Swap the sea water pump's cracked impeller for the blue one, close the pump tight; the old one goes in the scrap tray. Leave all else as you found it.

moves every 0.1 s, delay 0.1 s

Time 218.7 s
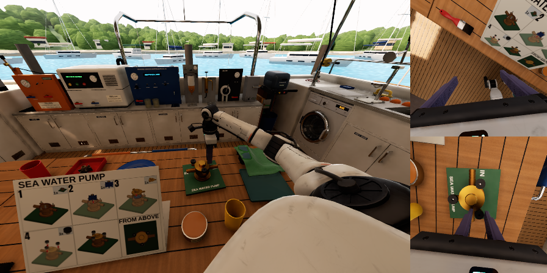C533 R506626386500600500481500598034e563570339 L385575249500600500569500573128e390519175 E454533

R500500500500445500500
R499500500500445500500
R499500500500445500500
R500500500500446500500
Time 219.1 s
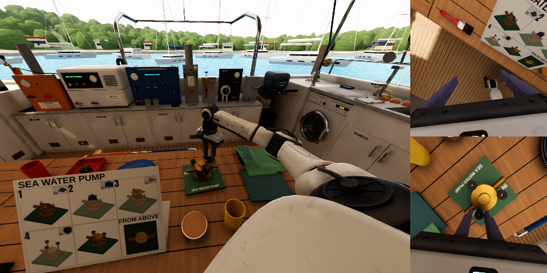C533 R506626386500600500415500553034e564567339 L385575249500600500569500573128e390519175 E454533

R500500500500446500500
R500500500500445501500
R500500500500445501500
R500500500500445500500
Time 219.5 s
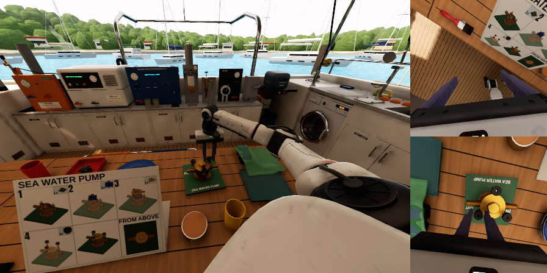C533 R506626386500600500404500473034e565565340 L385575249500600500569500573128e390519175 E454533

R500500500500445500500
R500500500500445500500
R500500500500446501500
R500500500500446501500
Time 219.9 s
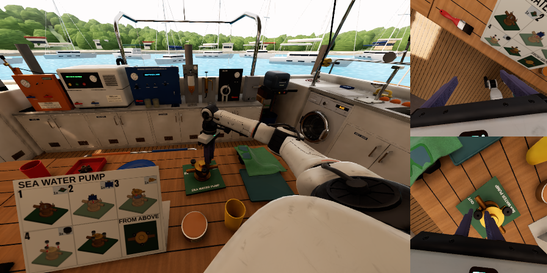C533 R506626386500600500456500410034e565564340 L385575249500600500569500573128e390519175 E454533

R500500500500445500500
R500500500500445500500
R500500501500445500500
R500500501500445500500
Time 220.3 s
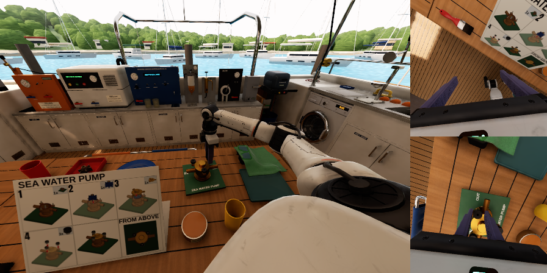C533 R506626386500600500537500407034e566562341 L385575249500600500569500573128e390519175 E454533

R500500500500445500500
R500500499500446500500
R500500499500446500500
R500499500500445500500
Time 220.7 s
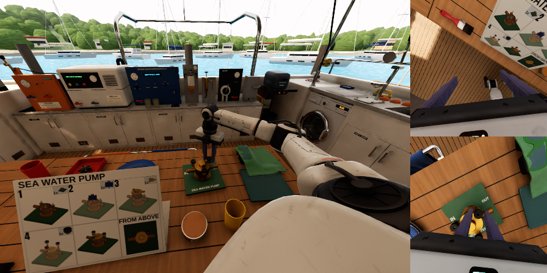C533 R506626386500600500594500465034e566561341 L385575249500600500569500573128e390519175 E454533

R500499501500449500500
R500500500500468500500
R500500500
hold
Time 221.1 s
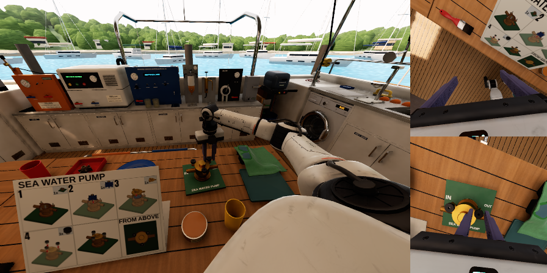C533 R506625386500600500595500533034e566560341 L385575249500600500569500573128e390519175 E454533

R500500500500500500466
hold
hold
hold
